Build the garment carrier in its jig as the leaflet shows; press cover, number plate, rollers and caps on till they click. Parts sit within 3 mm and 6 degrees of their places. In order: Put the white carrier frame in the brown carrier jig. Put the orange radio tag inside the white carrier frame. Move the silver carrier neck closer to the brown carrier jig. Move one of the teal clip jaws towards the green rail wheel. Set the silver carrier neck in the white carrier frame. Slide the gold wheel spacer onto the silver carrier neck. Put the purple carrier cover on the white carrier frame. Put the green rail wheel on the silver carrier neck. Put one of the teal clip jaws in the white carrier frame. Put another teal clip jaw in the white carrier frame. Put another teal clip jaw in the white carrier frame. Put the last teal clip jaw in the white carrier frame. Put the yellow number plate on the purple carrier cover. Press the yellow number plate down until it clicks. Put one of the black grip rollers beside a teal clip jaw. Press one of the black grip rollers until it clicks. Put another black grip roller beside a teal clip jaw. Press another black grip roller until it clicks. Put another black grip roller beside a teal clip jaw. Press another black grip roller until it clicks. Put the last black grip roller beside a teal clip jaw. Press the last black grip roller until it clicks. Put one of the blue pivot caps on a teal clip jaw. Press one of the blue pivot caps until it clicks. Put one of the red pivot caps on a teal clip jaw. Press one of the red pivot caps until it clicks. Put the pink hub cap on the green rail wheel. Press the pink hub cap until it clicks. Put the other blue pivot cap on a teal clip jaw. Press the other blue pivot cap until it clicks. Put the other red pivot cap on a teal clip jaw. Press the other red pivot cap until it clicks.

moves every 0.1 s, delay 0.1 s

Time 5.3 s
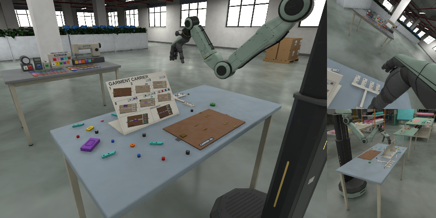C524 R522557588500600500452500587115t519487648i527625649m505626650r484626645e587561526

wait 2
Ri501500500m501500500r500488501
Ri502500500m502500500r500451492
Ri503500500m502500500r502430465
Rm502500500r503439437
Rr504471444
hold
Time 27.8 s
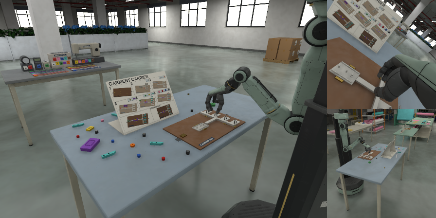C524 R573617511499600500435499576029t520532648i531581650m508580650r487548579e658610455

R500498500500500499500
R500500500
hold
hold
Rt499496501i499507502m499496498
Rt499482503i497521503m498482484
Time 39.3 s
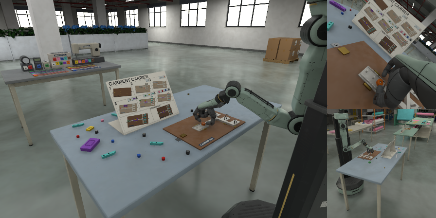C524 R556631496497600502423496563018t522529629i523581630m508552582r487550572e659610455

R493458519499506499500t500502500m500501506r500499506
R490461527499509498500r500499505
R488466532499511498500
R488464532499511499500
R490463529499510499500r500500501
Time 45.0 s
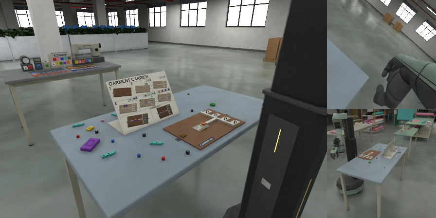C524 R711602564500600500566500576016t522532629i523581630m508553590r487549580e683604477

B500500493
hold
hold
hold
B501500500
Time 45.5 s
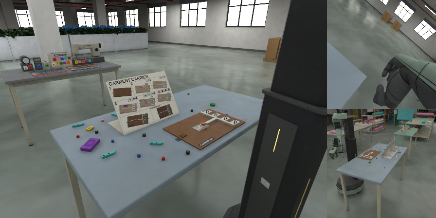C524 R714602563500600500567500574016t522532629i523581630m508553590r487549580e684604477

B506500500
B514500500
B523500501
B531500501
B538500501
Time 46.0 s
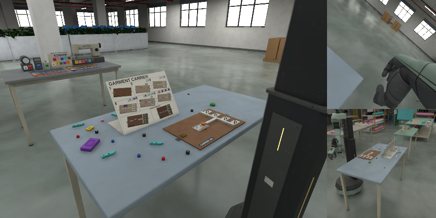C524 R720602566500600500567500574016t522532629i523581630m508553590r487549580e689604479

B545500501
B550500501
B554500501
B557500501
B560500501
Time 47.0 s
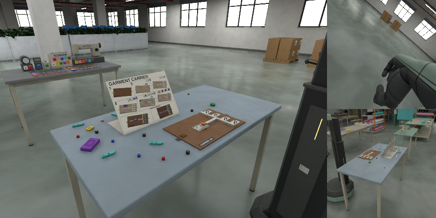C524 R776602588500600500566500575016t522532629i523581630m508553590r487549580e744604501

B548500501
B542500501
B535500501
B528500500
B520500500
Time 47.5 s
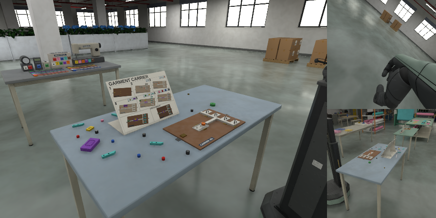C524 R798602597500600500566500575016t522532629i523581630m508553590r487549580e767604510

B512500500
hold
B502500502
B505500506
B509500511
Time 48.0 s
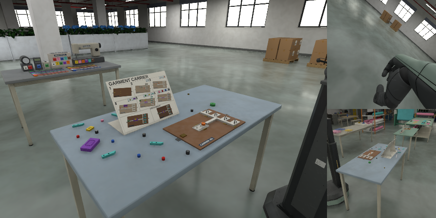C524 R801602599500600500566500575016t522532629i523581630m508553590r487549580e773604512

B512500515
B515500519
B518500523
R499500500 B521501526
B525501530
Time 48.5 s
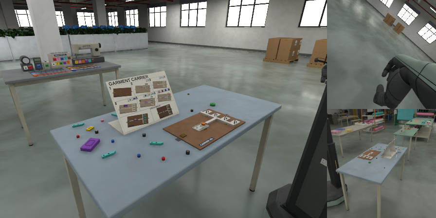C524 R800602606500600500560500580016t522532629i523581630m508553590r487549580e777604516

B528501532
B530501536
B533501540
B536502543
B539502546
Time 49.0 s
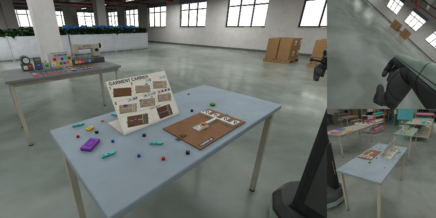C524 R795602619500600500549500587016t522532629i523581630m508553590r487549580e785604527

R500500501 B541502548
B543502551
B545502554
B547503556
B549503559
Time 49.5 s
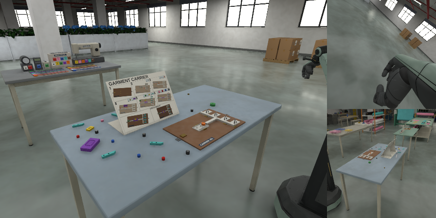C524 R786602636500600500530500595016t522532629i523581630m508553590r487549580e794604544

B551503560
B552503561
B553504564
R499500500 B555504566
B556504565
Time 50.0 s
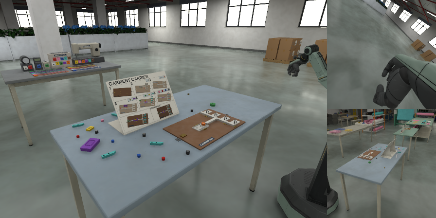C524 R770602654500600500505500600016t522532629i523581630m508553590r487549580e801604566

B556504566
B557504567
B558504568
B558504569
B558504569
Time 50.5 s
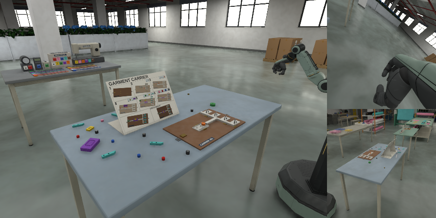C524 R748602670500600500479500598016t522532629i523581630m508553590r487549580e801604593

B558504569
B558505569
B557505568
B556504565
B556504564
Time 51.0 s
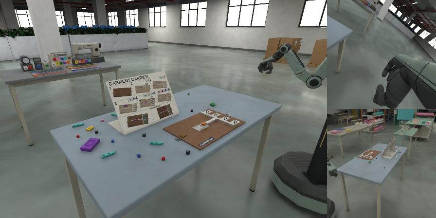C524 R723602678500600500453500588016t522532629i523581630m508553590r487549580e795604618

B555504565
B554504563
B552504560
B550504558
B549503555
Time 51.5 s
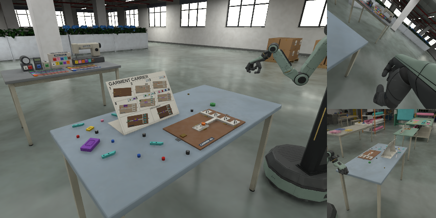C524 R698602679500600500432500573016t522532629i523581630m508553590r487549580e782604640

B547503551
B545503550
B543503548
B540502544
B538502540
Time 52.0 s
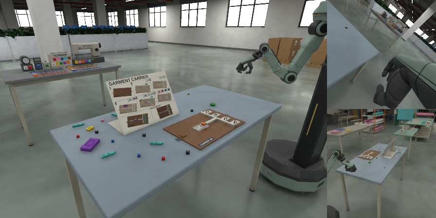C524 R677602676500600500418500557016t522532629i523581630m508553590r487549580e767604656

R501500500 B535502538
B533501535
B530501530
B527501528
B524501525
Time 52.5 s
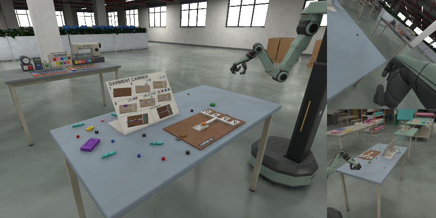C524 R662602670500600500410500544016t522532629i523581630m508553590r487549580e754604665

B522501521
B519500518
R500499501 B515500515
B512500513
B509500510
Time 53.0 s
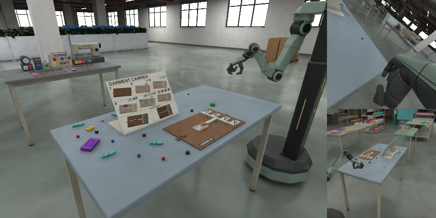C524 R654602668500600500407500536016t522532629i523581630m508553590r487549580e746604670

B506500507
hold
hold
hold
hold
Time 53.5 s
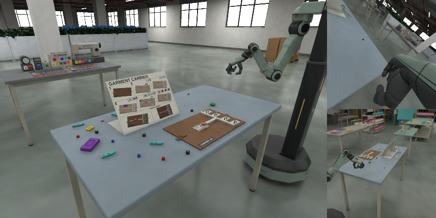C524 R653602667500600500406500535016t522532629i523581630m508553590r487549580e744604672

hold
hold
hold
hold
B502500500
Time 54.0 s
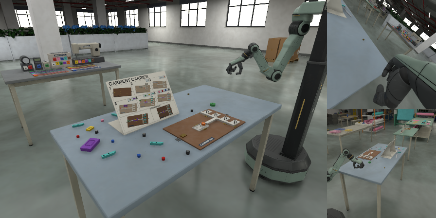C524 R653602667500600500406500534016t522532629i523581630m508553590r487549580e744604671

B507500499
B513500498
B519500497
B524500496
B530500495
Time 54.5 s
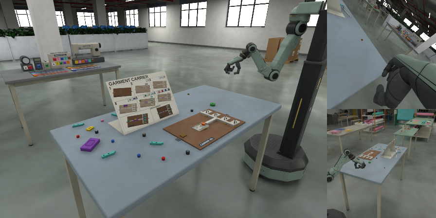C524 R648602671500600500406500534016t522532629i523581630m508553590r487549580e740604675

B535500495
B539499495
B543499495
B548499497
B552499498
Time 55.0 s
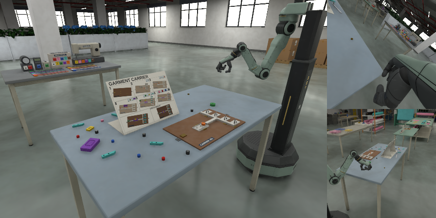C524 R634602688500600500406500535016t522532629i523581630m508553590r487549580e727604690

B555499497
B557499498
B560499499
B562500499
B563500499
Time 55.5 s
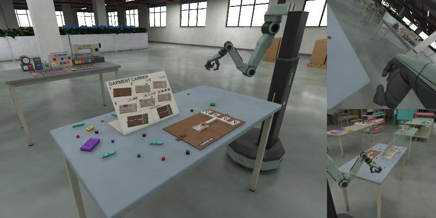C524 R613602713500600500407500536016t522532629i523581630m508553590r487549580e706604714

B564500498
B564499498
B564500498
B563500499
B562500498
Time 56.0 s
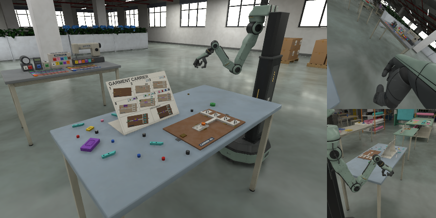C524 R589602741500600500407500536016t522532629i523581630m508553590r487549580e682604741

B560500498
B557500498
B555500498
B552500498
B548500498
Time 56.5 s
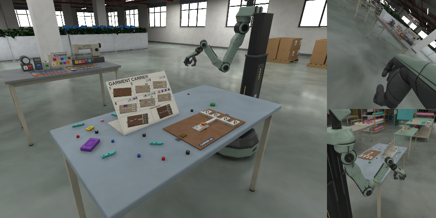C524 R568602766500600500407500537016t522532629i523581630m508553590r487549580e661604766

B544500498
B539500499
B534500499
B530500499
B525500499
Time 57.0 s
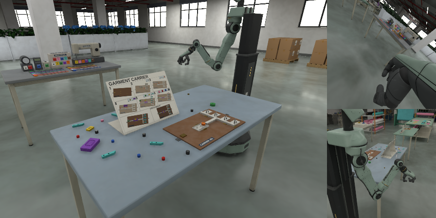C524 R553602784500600500407500538016t522532629i523581630m508553590r487549580e645604784

B519500499
B513500499
B507500500
hold
B502500504
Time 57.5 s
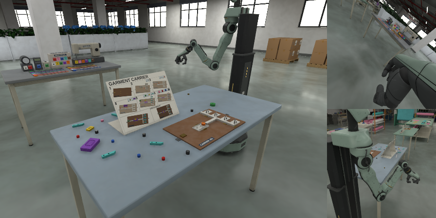C524 R548602790500600500408500538016t522532629i523581630m508553590r487549580e639604791

B505500507
B507500510
B510500513
B513500516
B516500519
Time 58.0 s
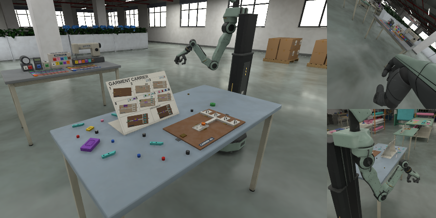C524 R545602788500600500406500535016t522532629i523581630m508553590r487549580e637604792

B518500521
B520500525
B523500528
R500500499 B526500531
B528501534
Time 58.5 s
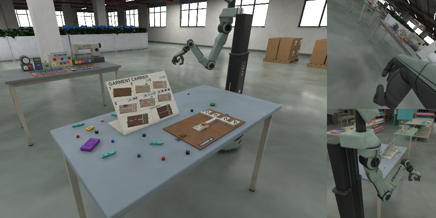C524 R538602783500600500403500526016t522532629i523581630m508553590r487549580e629604796

B530501538
B532501539
B535501542
B537501545
B539502548
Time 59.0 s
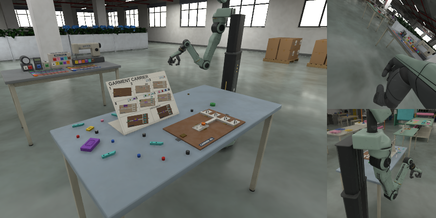C524 R526602773500600500401500511016t522532629i523581630m508553590r487549580e615604799

B541502550
B543502551
B545502553
B546502556
B548503558
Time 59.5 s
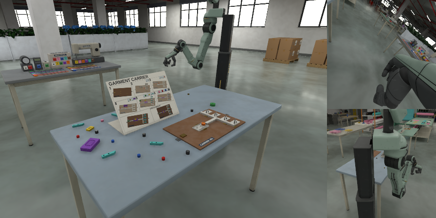C524 R514602758500600500400500491016t522532629i523581630m508553590r487549580e596604801

R500500499 B549503560
B551503561
B552503562
B553503564
B555504565
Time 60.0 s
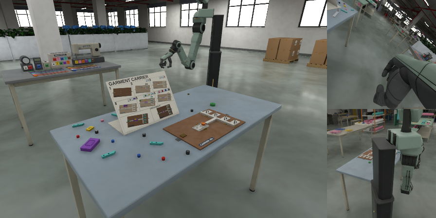C524 R504602737500600500405500468016t522532629i523581630m508553590r487549580e573604798

B556504567
B556504567
B557504567
B557504567
B558504569
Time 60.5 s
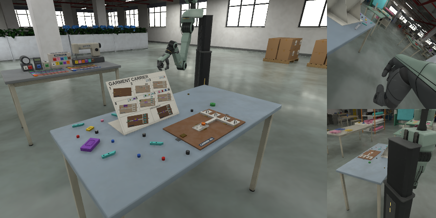C524 R498602711500600500417500444016t522532629i523581630m508553590r487549580e550604789

B559504570
B559504569
B558504570
B558505570
B558505570
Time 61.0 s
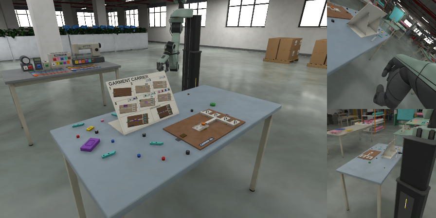C524 R500602684500600500436500423016t522532629i523581630m508553590r487549580e528604773

B558505568
B558504567
B557504566
B557504567
B556504567
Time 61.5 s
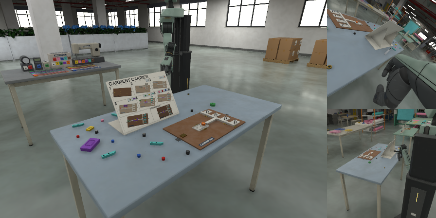C524 R509602659500600500459500409016t522532629i523581630m508553590r487549580e512604752

B555504565
B554504563
B552504561
B551504559
B550504557
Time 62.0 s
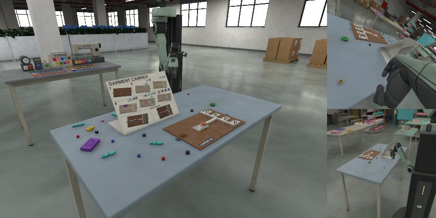C524 R524602638500600500484500401016t522532629i523581630m508553590r487549580e502604729

B549503555
B547503552
B545503550
B543503548
B542502545
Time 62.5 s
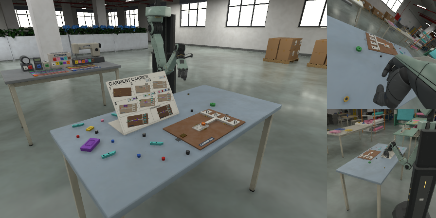C524 R541602623500600500507500400016t522532629i523581630m508553590r487549580e499604706

B540502542
B538502541
B536502539
B534501535
R500500500 B531501532
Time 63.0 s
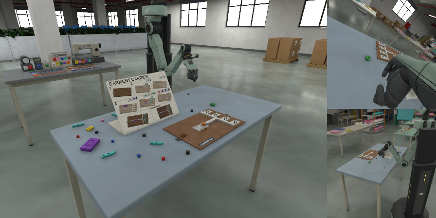C524 R556602615500600500525500403016t522532629i523581630m508553590r487549580e500604688

B529501531
B526501528
B524500524
B522500522
B520500521
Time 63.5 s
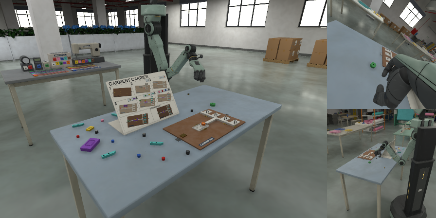C524 R567602609500600500537500407016t522532629i523581630m508553590r487549580e503604675

B517500519
B514500516
R499499500 B512500514
B509500512
B506500509
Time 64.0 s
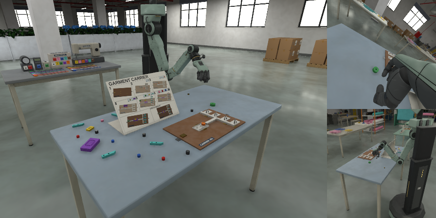C524 R573602607500600500543500410016t522532629i523581630m508553590r487549580e505604668

B504500507
R500500501
hold
hold
hold
